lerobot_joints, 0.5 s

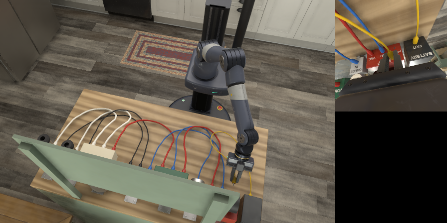R joints -26 57 56 -23 39 41, 711 255 90, 55 -1 -84, 1 100 -1, 16. Torso joints 578. Base. Camera 1177 76 1288, -52 -15 -84, -26 97 -1
{"j1.pos": -25.9, "j2.pos": 57.1, "j3.pos": 55.9, "j4.pos": -23.3, "j5.pos": 39.1, "j6.pos": 40.6, "grip.pos": 14, "t1.pos": 577.6, "forward.pos": 0.0, "left.pos": 0.0, "turn_left.pos": 0.0}

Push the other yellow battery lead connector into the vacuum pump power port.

{"j1.pos": -26.2, "j2.pos": 61.6, "j3.pos": 54.5, "j4.pos": -24.9, "j5.pos": 36.3, "j6.pos": 43.1, "grip.pos": 0, "t1.pos": 577.7, "forward.pos": 0.0, "left.pos": -0.2, "turn_left.pos": 0.0}
